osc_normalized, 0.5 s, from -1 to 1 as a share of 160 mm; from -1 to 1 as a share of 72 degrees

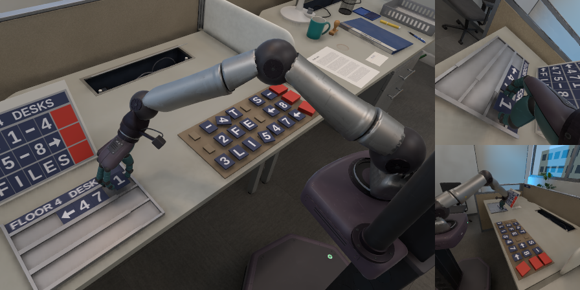R 447 559 40, -1 0 -100, -22 97 0, 39, tips 15 20 124, 23 74 126, 7 74 125, -10 43 56, -22 42 51. Base. Camera -141 657 794, 56 -41 -72, -49 -86 10

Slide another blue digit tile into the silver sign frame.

[-0.011, -0.001, -0.042, 0.002, -0.004, 0.001, 0.49, 0.000, -0.009, 0.000, 0.000, 0.000, 0.000, 0.000, 0.000, 0.000, 0.000, 0.000, 0.000, 0.000, 0.000, 0.000, 0.000, 0.000, 0.000]
